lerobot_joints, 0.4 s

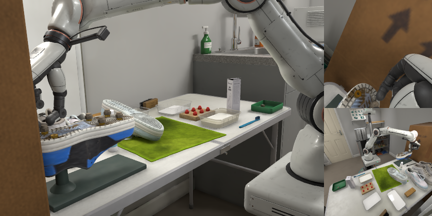R joints -39 31 69 16 76 -93, 499 532 862, -2 2 -100, -16 99 3, 7, tips 24 46 155, 25 84 157, 9 64 90, -14 61 81, -32 59 74. Torso joints 282. Base. Camera -164 844 1072, 66 -71 -24, -73 -68 -3
{"j1.pos": -39.2, "j2.pos": 31.1, "j3.pos": 69.2, "j4.pos": 16.1, "j5.pos": 75.8, "j6.pos": -93.2, "grip.pos": 5, "thumb_x.pos": 24.0, "thumb_y.pos": 46.4, "thumb_z.pos": 154.8, "index_x.pos": 25.3, "index_y.pos": 84.4, "index_z.pos": 157.3, "middle_x.pos": 9.2, "middle_y.pos": 64.2, "middle_z.pos": 90.4, "ring_x.pos": -14.1, "ring_y.pos": 60.8, "ring_z.pos": 80.9, "little_x.pos": -31.8, "little_y.pos": 59.1, "little_z.pos": 73.6, "t1.pos": 282.1, "forward.pos": 0.0, "left.pos": 0.0, "turn_left.pos": 0.0}

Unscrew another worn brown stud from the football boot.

{"j1.pos": -43.7, "j2.pos": 20.0, "j3.pos": 85.3, "j4.pos": 11.4, "j5.pos": 48.0, "j6.pos": -51.3, "grip.pos": 6, "thumb_x.pos": 24.0, "thumb_y.pos": 45.4, "thumb_z.pos": 154.8, "index_x.pos": 24.9, "index_y.pos": 88.1, "index_z.pos": 156.3, "middle_x.pos": 9.2, "middle_y.pos": 61.5, "middle_z.pos": 103.4, "ring_x.pos": -15.0, "ring_y.pos": 60.6, "ring_z.pos": 90.1, "little_x.pos": -29.2, "little_y.pos": 54.4, "little_z.pos": 81.5, "t1.pos": 282.1, "forward.pos": 0.0, "left.pos": 0.1, "turn_left.pos": 0.0}
